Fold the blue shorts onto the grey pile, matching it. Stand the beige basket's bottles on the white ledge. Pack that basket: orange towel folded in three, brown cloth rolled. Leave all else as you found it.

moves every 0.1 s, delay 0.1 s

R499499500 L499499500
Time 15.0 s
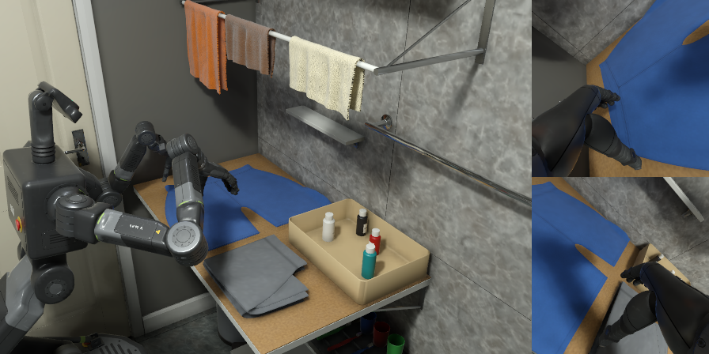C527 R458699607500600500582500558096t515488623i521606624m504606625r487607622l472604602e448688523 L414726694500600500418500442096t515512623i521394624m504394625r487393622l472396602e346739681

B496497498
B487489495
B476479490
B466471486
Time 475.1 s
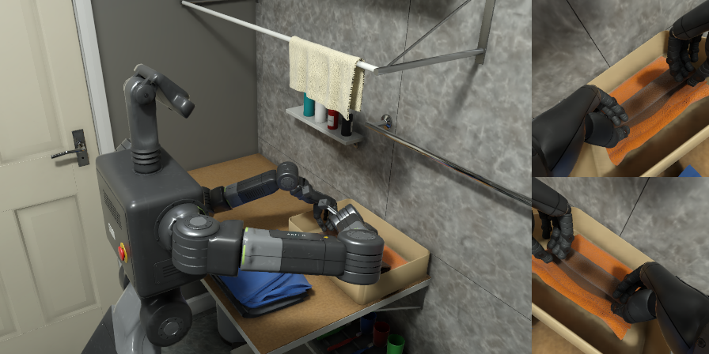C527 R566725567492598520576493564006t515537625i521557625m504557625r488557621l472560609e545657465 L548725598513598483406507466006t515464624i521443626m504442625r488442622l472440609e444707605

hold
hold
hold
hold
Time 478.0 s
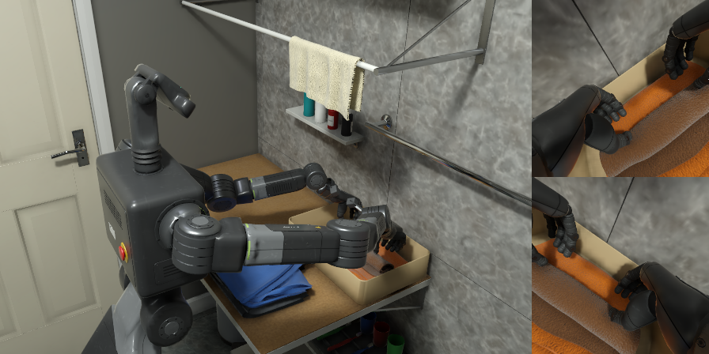C527 R587733579492598520576493564026t515527624i521567625m504567625r488568621l472570610e542662485 L570733611513598483406507466026t515474624i521433626m504433625r488432622l472430609e462695601

R500510500 L500510501
R497506499500500500500 L497506498
R493501497 L494501496
R492499495499500500500 L492499496
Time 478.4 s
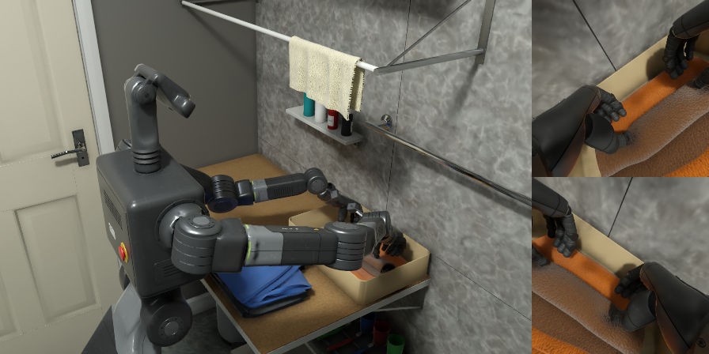C527 R588737580492598520576493564026t515527624i521567625m504567625r488568621l472570610e541665487 L570737611513598483406507466026t515474624i521433626m504433625r488432622l472430609e463695600

R491498495 L491498496499500501500
R491498495499500501500 L491499496
R491498495 L491499496
R491499495499500502500 L491499495500500502500
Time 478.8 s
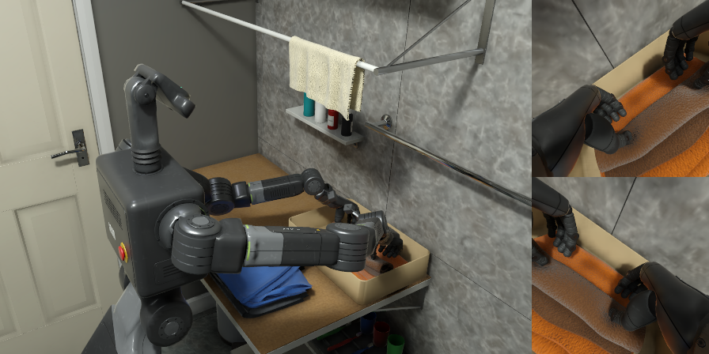C527 R585737577491598519576495564026t515527624i521567625m504567625r488568621l472570610e542664483 L566737609513598482406506466025t515473624i521433626m504433625r488432622l472430609e459699600

R491499495499500502500 L491498495
R491498495499500502500 L491499494499500503500
R490498495498500502500 L490499494
R489498495498500502500 L490498494499500503500t500501501
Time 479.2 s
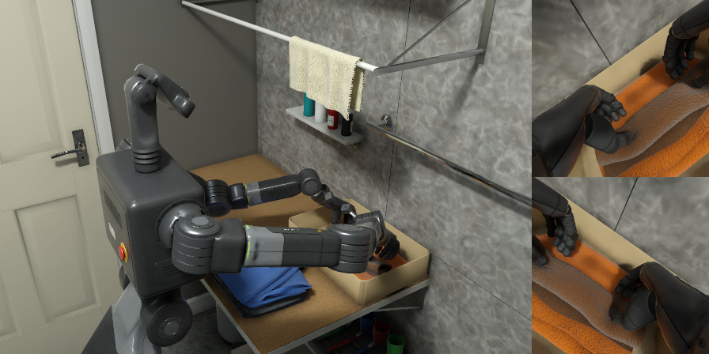C527 R582737576489598518577497564026t515527624i521567625m504567625r488568621l472570610e542663482 L563737607510598482406503466025t515473624i521433626m504433625r488432622l472430609e458700601

R489499494498500502500t500499500 L489498495499500503500t500502501
R489499494498500502500t500499501 L490498495499500503500
R489498494498500502500 L490499495499500502500
R489498494498500502500 L489499494499501503500
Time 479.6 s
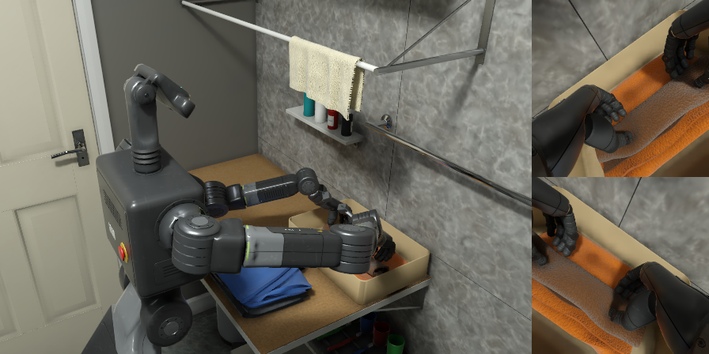C527 R578737574486598515577501564026t515527624i521567625m504567625r488568621l472570610e543662480 L559737605506598480406499465026t515474625i521433626m504433625r488432622l472430609e456701601

R490498495498500502500t500499500 L489499494498501503500t501501500
R489499495498500503500 L490498494499500503500
R490499494 L490498494499500502500
R490499494499500502500t500500499 L490499494499500502500
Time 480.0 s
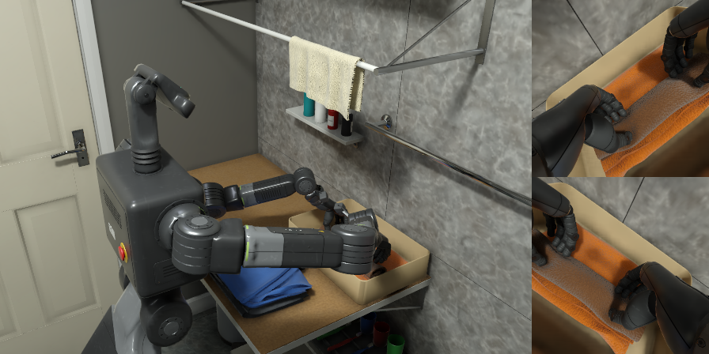C527 R573736571483598512577505564026t515526625i521567625m504567625r488568621l472570610e544660478 L555737603502598479406495466026t515474625i521433626m504433625r488432622l472430609e454703602

R490499494498500502500t500501500 L490499495499500502500t500499500
R490499495 L491499495499500502500
R490499495499500502500 L491499495499500502500
R491499495498500502500 L491499495499500502500
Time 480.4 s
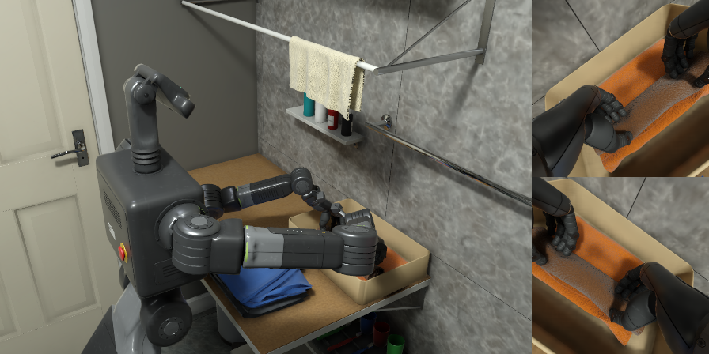C527 R570736569480597511577508564026t515526625i521567625m504567625r488568621l472570610e544660475 L552737600499597477406492466026t516474625i521433626m504433625r488432622l472430609e452704602

R492499496 L491499496500500502500i499500500
R492499496499499501500 L492499496500500502500
R492499496499500502500 L492499496499500502500m500499500
R492498496499500502500e501495499 L492499496499500502500
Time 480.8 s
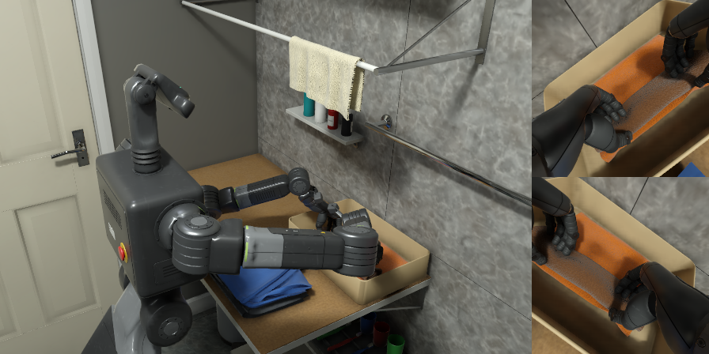C527 R566736567478597508576512564026t515526625i521567625m504567625r488568621l472570610e544659474 L548736598497597477407489466026t516474625i521432626m504433625r488432622l472430609e450705602

R492498496499500501500 L493499496499500502500m501500500r500501499e498500504
L495499497
R497500499
Lr499500500
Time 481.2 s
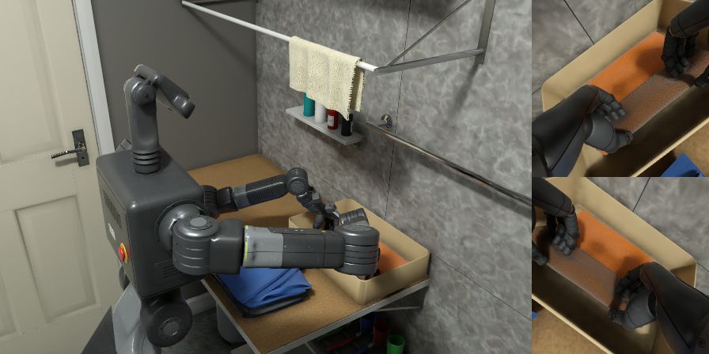C527 R564736566477597507576513564026t515527625i521567625m504567625r488568621l472570610e545657473 L546736597495597476407486466026t516474625i521432626m504432625r488432621l472430609e449706603

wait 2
Lm499500500
hold
R499498500r500500501 L499498500
R499496500 L499497500r501501500
L499496500
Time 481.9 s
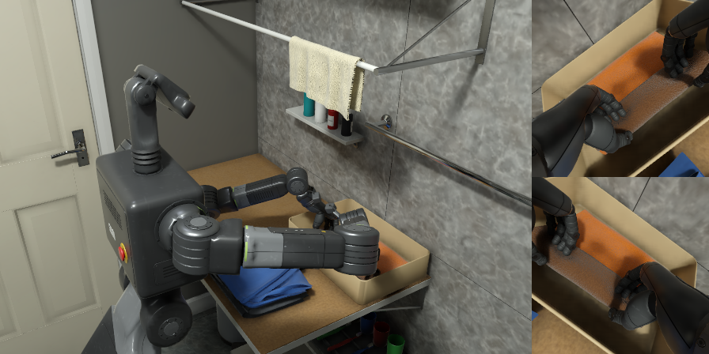C527 R564736566477597507576513564026t515527625i521567625m504567625r488568622l472570610e545658473 L546736597494597476407486466026t516474625i521432626m504433625r487432621l472430609e449706603

R499496499 L499496500
R499496499r500500499 L499495500
R499495500 L499495500r500499500
R499495500 L499495500
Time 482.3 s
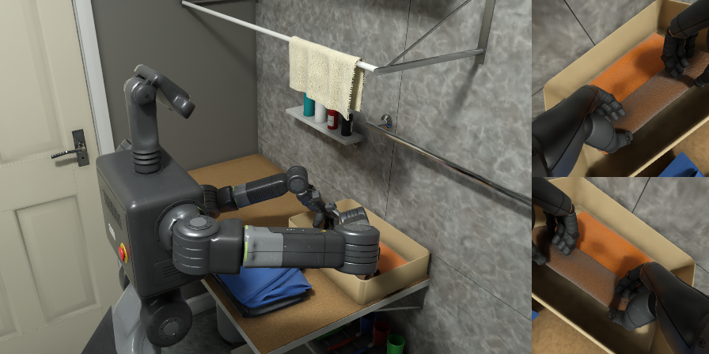C527 R564735566477597507576513564026t515527625i521567625m504567625r488568622l472570610e545657473 L546735597494597476407486466026t516474625i521433626m504433625r488433621l472430609e449705603

R499495500 L499495500
R499495500 L499495499
R499493500 L499494499
R499492500 L499493500
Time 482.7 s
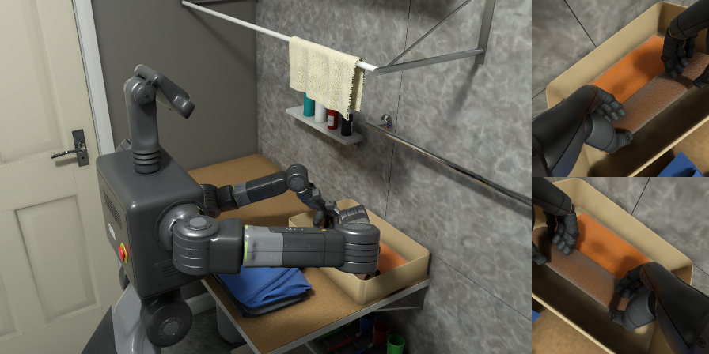C527 R564733566477597507576513564026t515527625i521567625m504567625r488568621l472570610e545656473 L546733597494597476407486466026t516474625i521433626m504433625r488432621l472430609e450705604

R499491499 L499491500500500499500
R499490499501500499500 L499489500501500498500
R499487499502500498500 L499486499501500497500
R498484500503500497500 L498484499501500496500
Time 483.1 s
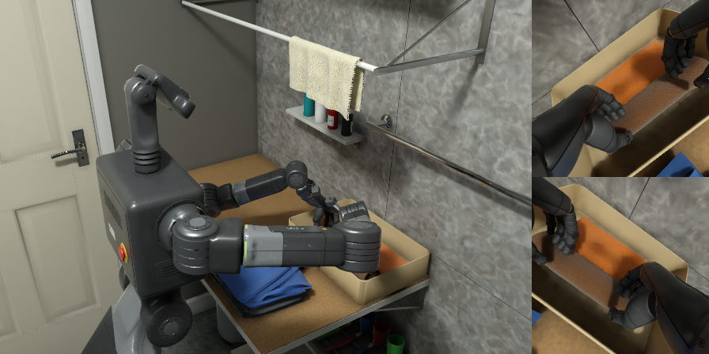C527 R564730566477597508576512564026t515527625i521567625m504567625r488568621l472570610e545654472 L546730597496597476407488466026t516474625i521433626m504433625r488432621l472430609e450704604

R498481500503500496500 L498482500502500496500
R498480499503500496500 L498481500502500496500
R498481499503500496500 L498480500502500495500
R499482499503500496500 L498482500501500495500
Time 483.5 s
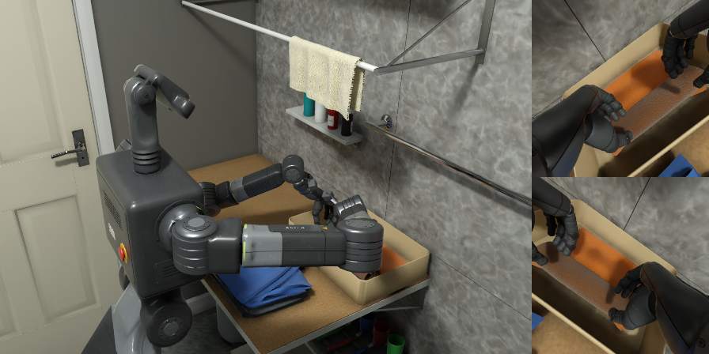C527 R564721566483598513577504564026t515527625i521567625m504567625r488568621l472570610e546651467 L546722597503598479406496466026t516474625i521433626m504433625r488432621l472430609e449704606

R499485500502500497500 L499485500501500496500
R498488500502500498500 L499488499
R499492500 L499491499501500498500
hold
